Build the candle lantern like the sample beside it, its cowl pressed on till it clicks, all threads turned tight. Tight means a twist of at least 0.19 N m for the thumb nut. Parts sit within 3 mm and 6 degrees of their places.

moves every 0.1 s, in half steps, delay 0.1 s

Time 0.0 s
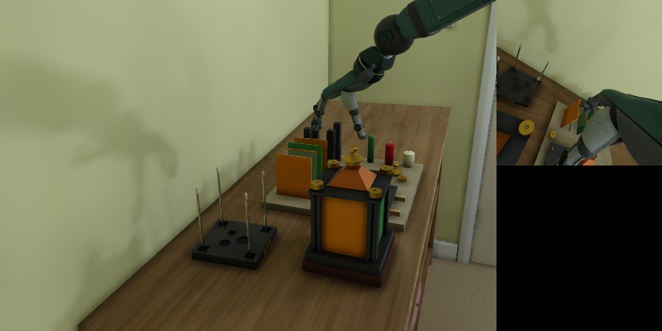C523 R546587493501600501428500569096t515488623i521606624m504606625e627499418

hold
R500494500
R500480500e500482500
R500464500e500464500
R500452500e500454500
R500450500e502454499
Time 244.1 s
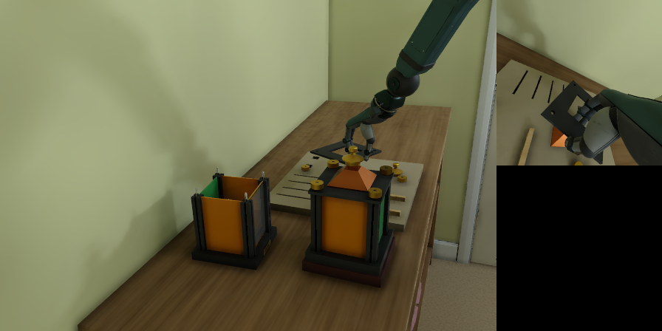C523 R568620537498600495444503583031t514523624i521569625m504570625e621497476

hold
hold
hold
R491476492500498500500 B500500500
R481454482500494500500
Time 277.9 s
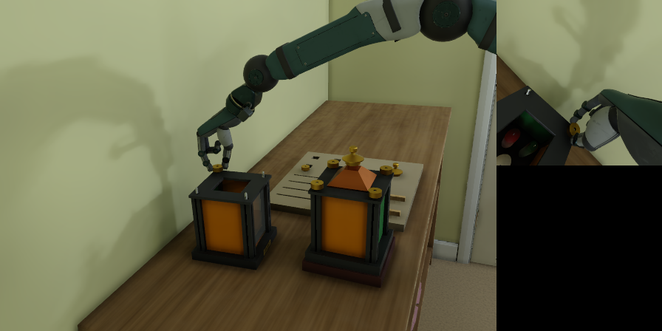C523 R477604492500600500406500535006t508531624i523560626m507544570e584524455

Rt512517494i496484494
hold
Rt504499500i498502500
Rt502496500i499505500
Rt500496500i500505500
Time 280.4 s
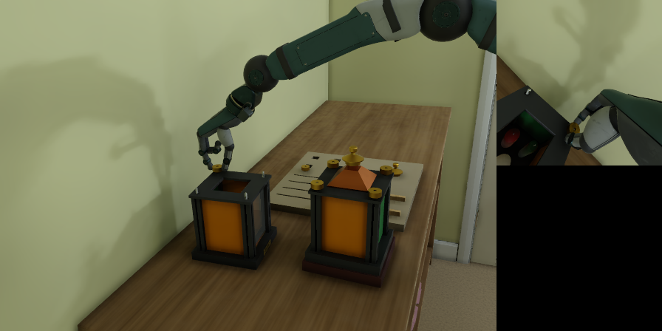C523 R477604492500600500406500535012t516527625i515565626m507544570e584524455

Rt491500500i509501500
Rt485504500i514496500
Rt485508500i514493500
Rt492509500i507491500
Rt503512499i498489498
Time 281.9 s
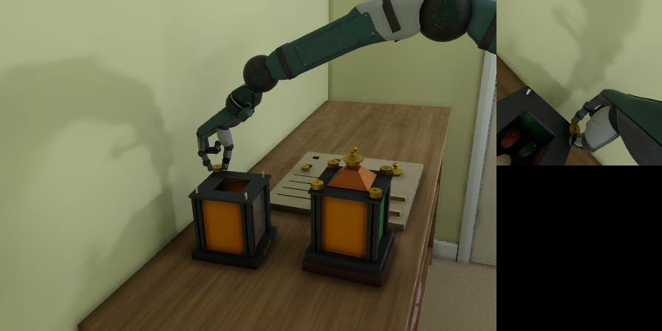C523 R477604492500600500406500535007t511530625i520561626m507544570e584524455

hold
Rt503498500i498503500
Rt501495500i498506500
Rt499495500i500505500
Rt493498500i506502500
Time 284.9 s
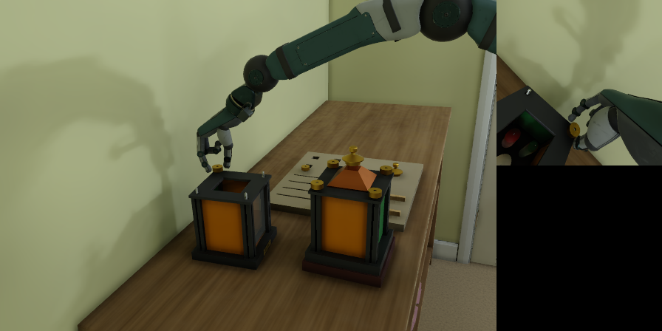C523 R477604492500600500406500535003t500533624i531559625m507544570e584524455

Rt514510499i492488496
Rt514509499
Rt514510498
Rt513511497i494488495
Rt514513496i494487494
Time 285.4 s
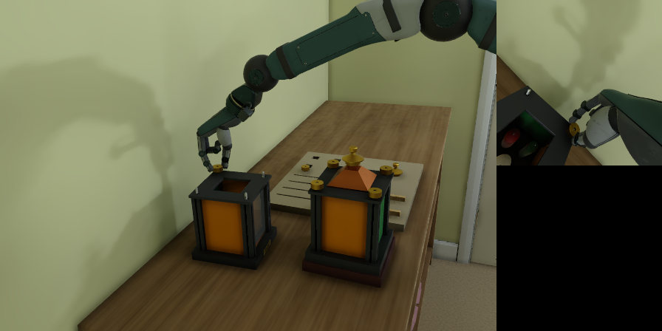C523 R477604492500600500406500535003t505533625i526558626m507544570e584524455

Rt514514495i494486494
Rt514515495i495485494
Rt513516494i495485494
hold
Rt505500500i496501500
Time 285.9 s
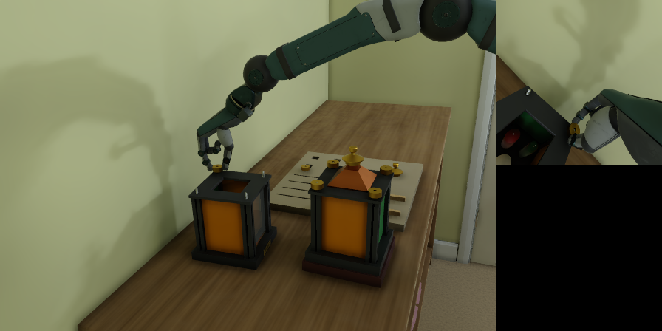C523 R477604492500600500406500535009t512529625i517562626m507544570e584524455

Rt503498500i499503500
Rt501496500i499505500
Rt498497499i502503499
Rt492499500i508501500
Rt486503500i513497500
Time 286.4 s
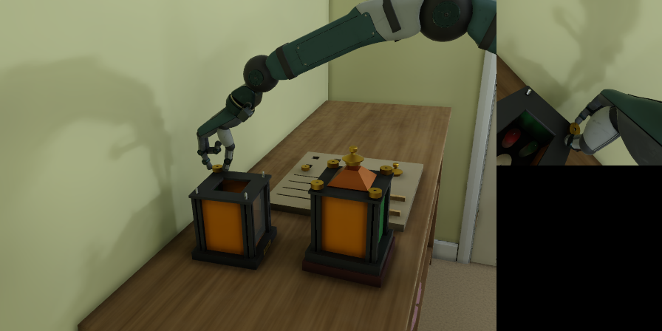C523 R477604492500600500406500535015t515525624i516567626m507544570e584524455

R500500500t485507500i514493500
Rt491509499i509492499
Rt501511499i500489498
Rt510515498i493485496
Rt512515498i491484495
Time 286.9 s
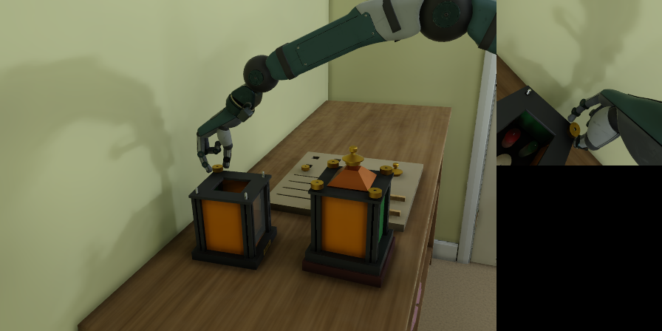C523 R477604492500600500406500535001t501534624i530557625m507544570e584524455

Rt514510499i493488496
hold
Rt514511498i494488495
Rt514512496i494488494
Rt514513495i493487493
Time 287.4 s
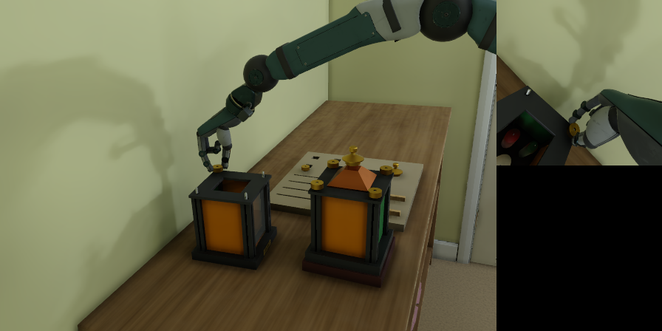C523 R477604492500600500406500535003t504533625i526558626m507544570e584524455

Rt514514495
Rt514516495i495485494
Rt512517494
Rt511518494
Rt503498499i498502500
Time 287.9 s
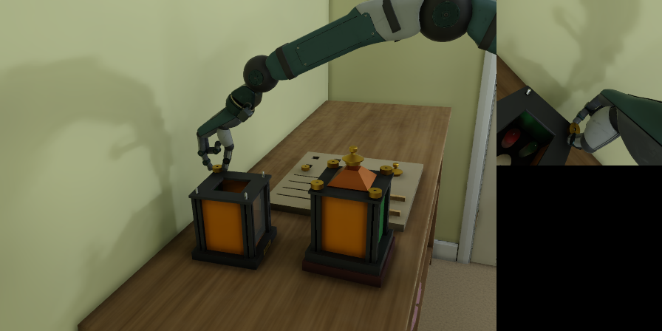C523 R477604492500600500406500535009t515530625i517562626m507544570e584524455

Rt500495500i498505500
Ri499505500
Rt494498500i505502500
Rt487502500i511498500
Rt484506500i515494500
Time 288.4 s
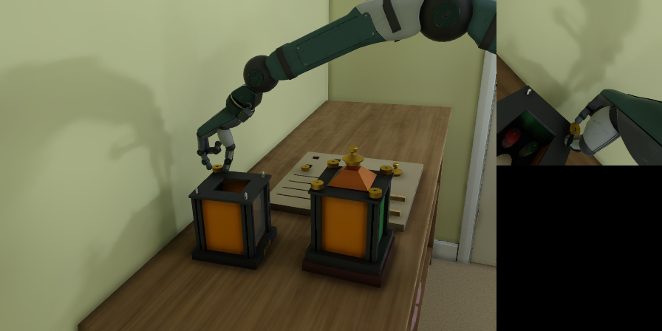C523 R477604492500600500406500535015t513525624i518567626m507544570e584524455

Rt488508500i511492500
Rt497510500i504491499
Rt507513499i495487497
Rt512515498i491484495
Rt514509499i493489496
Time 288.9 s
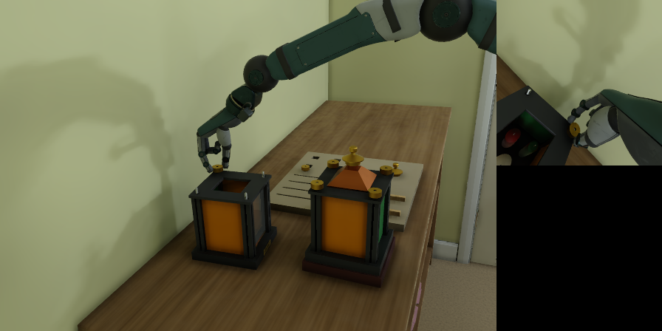C523 R477604492500600500406500535000t502535625i529556625m507544570e584524455

hold
Rt514510497i495489495
Rt513512496i494488494
Rt513513495
Rt513514495i494487494
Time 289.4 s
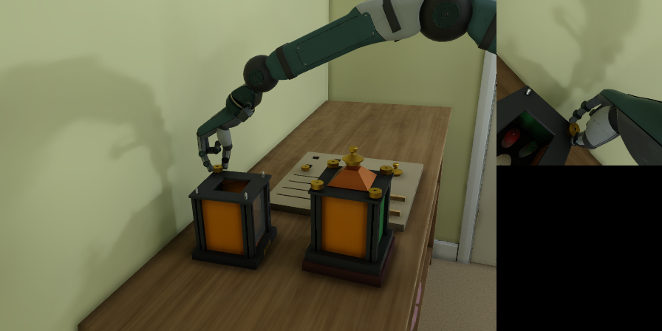C523 R477604492500600500406500535004t506532625i524559626m507544570e584524455

Rt513515494i495486494
Rt512516494i496485494
Rt510517494
Rt503499500i497501500
Rt501496500i498504500
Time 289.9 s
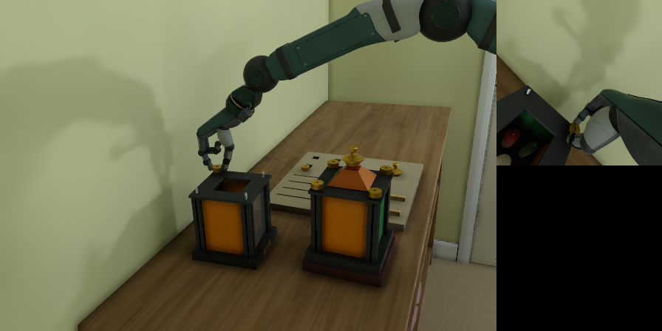C523 R477604492500600500406500535009t516529624i516562626m507544570e584524455

Rt501495500i499505500
Rt497497500i503504500
Rt491500500i509501500
Rt485505500i514496500
Rt485508500i513493500
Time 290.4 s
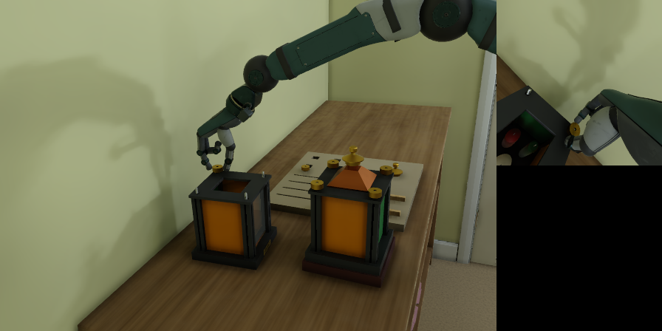C523 R477604492500600500406500535015t510525624i521567626m507544570e584524455

Rt492509500i507491500
Rt503512499i498488498
Rt511515498i492484495
Rt513515497i492485494
Rt514509499i494489496
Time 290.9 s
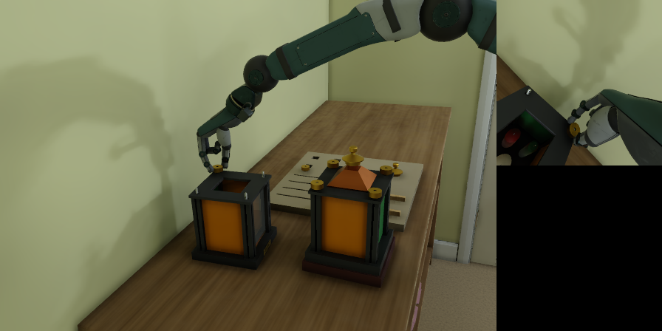C523 R477604492500600500406500535000t502536624i528557626m507544570e584524455

Rt514509498i494489495
Rt514510497
Rt514511496i493488494
Rt514513495
Rt514514495i494486494
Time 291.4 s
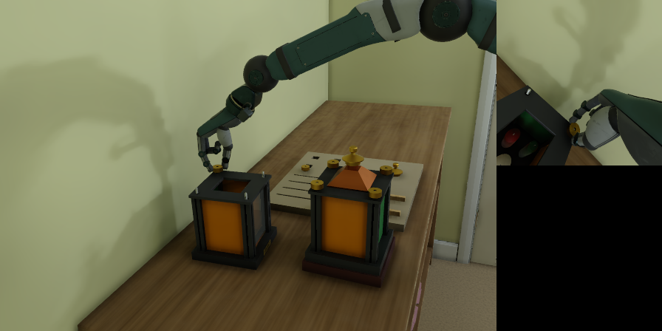C523 R477604492500600500406500535005t506532624i524560626m507544570e584524455

Ri495485494
Rt512517494
hold
Rt504498500i499503500
Rt502496500i500505500
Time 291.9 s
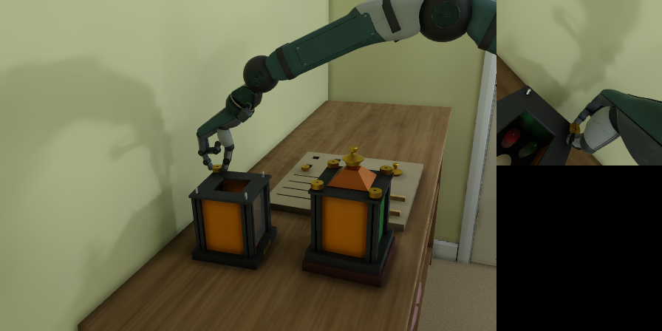C523 R477604492500600500406500535010t515529624i515562626m507544570e584524455

Rt499496500i501505500
Rt493498500i506502500
Rt487502500i512497500
Rt484507500i514493500
Rt489509500i510492500
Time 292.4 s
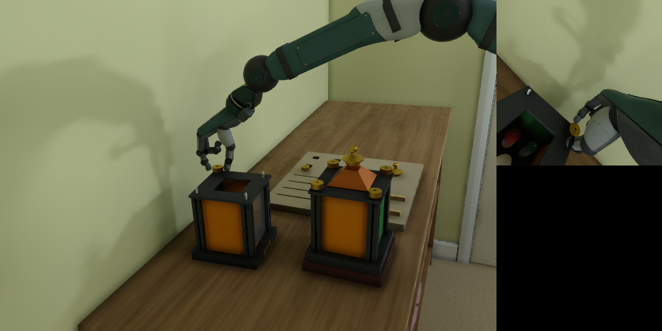C523 R477604492500600500406500535014t507526625i524566626m507544570e584524455

Rt499511499i502490498
Rt509514498i495486496
Rt513515497i491484494
R500500500t514510499i493488496
Ri493489496
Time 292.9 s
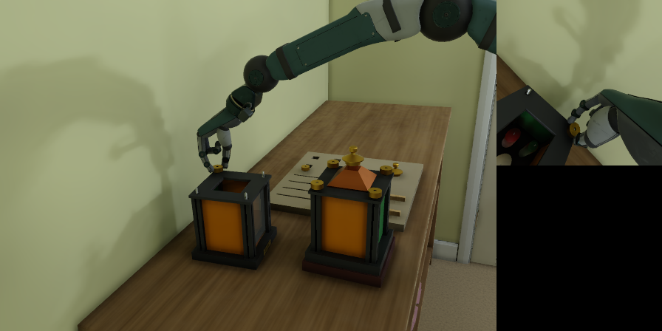C523 R477604491500600500406500535000t502535624i528556625m507544570e584524455

Rt514511498
Rt514512496i493488494
Rt514513495
Rt513515495i494486494
Rt511516494i495485494
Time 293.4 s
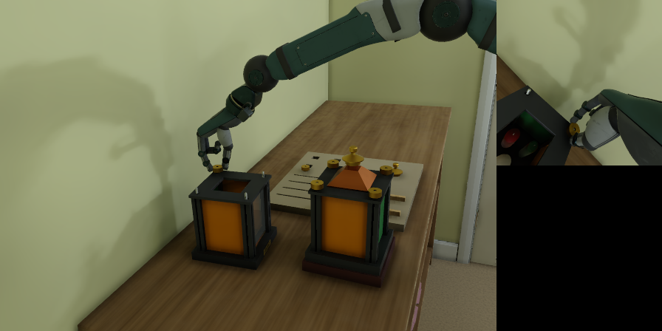C523 R477604492500600500406500535007t509530625i523560626m507544570e584524455

Rt510517494
Rt509518494
Rt502499499i498502500
Rt501496499i499505500
Rt499495500i499505500
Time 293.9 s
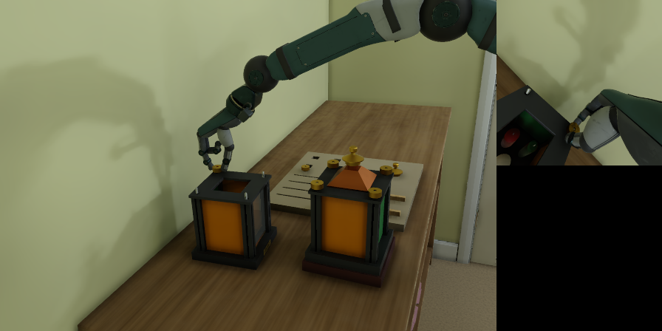C523 R477604492500600500406500535010t516528624i515563626m507544570e584524455

Rt495497500i504503500
Rt489500500i510500500
Rt484505500i514495500
Rt486508500i513493500
Rt495510500i506491499
